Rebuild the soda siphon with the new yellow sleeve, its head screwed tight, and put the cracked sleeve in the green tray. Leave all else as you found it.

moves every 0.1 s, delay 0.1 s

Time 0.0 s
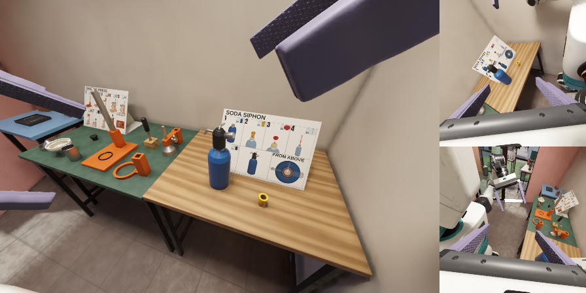C536 R511502283419559508508499600128e595531275 L452529289563565542525534409128e366542240

hold
L502500508499499500500
L505500520498497500500
L508500535497495500500
L511501549497492500500
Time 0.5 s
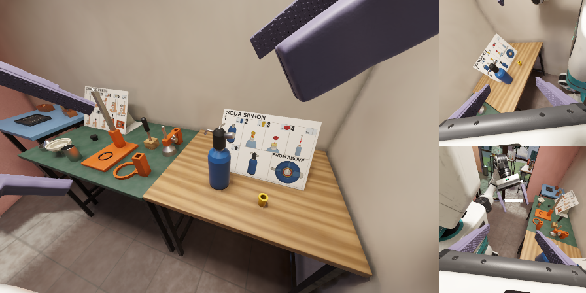C536 R511502283419559508508498600128e595531275 L454529297562566542529531409128e366539247

L513502557496490499500
L514501560496490499500
L514501561497489499500
L515501562497488498500
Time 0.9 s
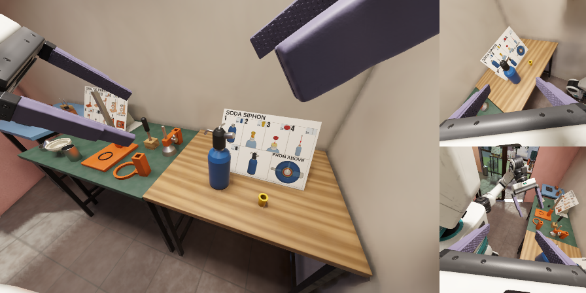C536 R511502283419559508508498600128e595531275 L459529319557569545540525412128e370535264

L515501562496488498500e524494544
L514501563497488498500e526494540
L514501563498487498500
L514502562497487497500
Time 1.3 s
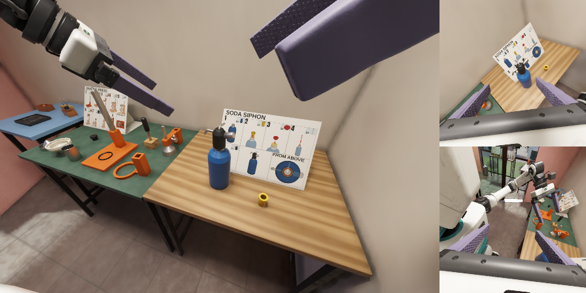C536 R511502283419559508508498600128e595531275 L466530347550571550555519419128e381532285

L514501562497487497500
L514501562498486497500
L514500562499486496500
L514500563499486496500
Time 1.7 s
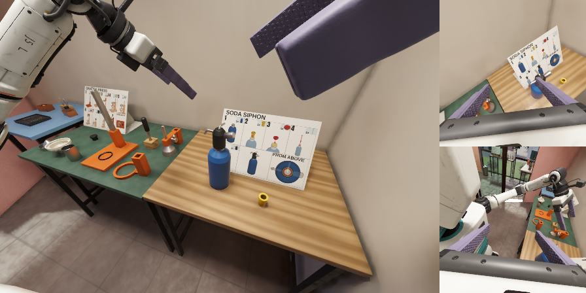C536 R511501283419559508508498600128e595531275 L472531374543572555570511430128e395531300

L514501563499485496500
L514500562499485496500
L513500560499486496500
L512500556500486496500
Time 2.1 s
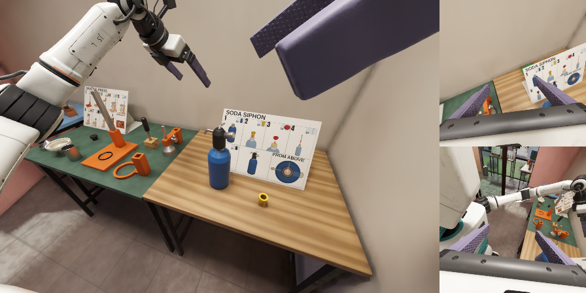C536 R511501283419559508508498600128e595531275 L479532404534572560585503448128e420525312

L510500548501488497500
L508499536502490498500
L504498522502493498500
L501498510
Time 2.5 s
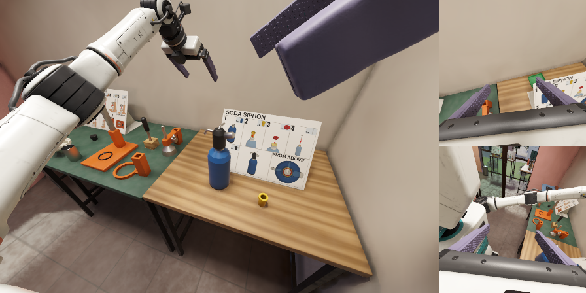C536 R511501283419559508508498600128e595531275 L483533420528571565592500460128e438519315

hold
hold
hold
hold
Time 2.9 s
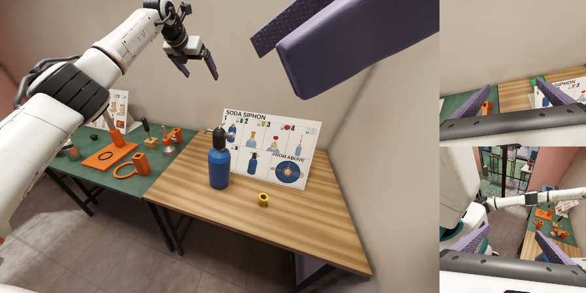C536 R511501283419559508508499600128e595531275 L483532420528570566592500461128e438519315

L502501489500502500500
L505502476499503500500
L507505462499505501500
L510506451498506501500
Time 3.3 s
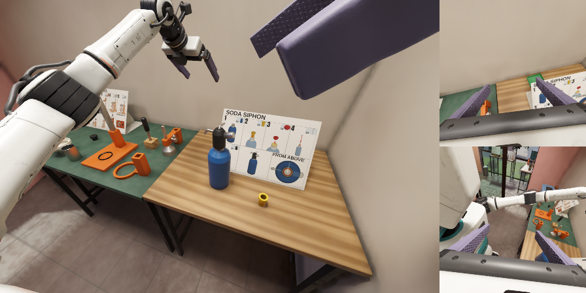C536 R511501283419559508508499600128e595531275 L484533413530570565591500458128e432522314

L511508444498506500500
L511508441498506500500
L511508440498506501500
L511507440498506500500e477504491
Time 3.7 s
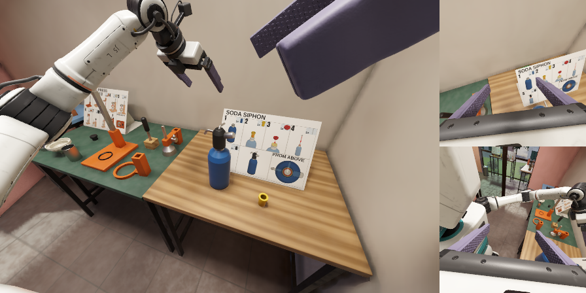C536 R511501283419559507508499600128e595531275 L489536389534571561587501451128e416529312

L512507440498505500500e480501491
L511508440498504500500
L511508440499503500500
L511508441499502500500
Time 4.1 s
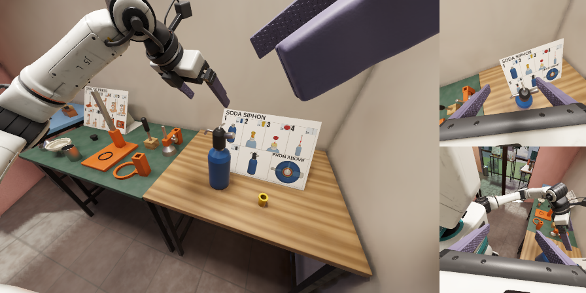C536 R511502283419559508508499600128e595531275 L494539363538571559584500446128e407530308

L510507445
L509506451499501500500
L507505462500501500500
L505503473
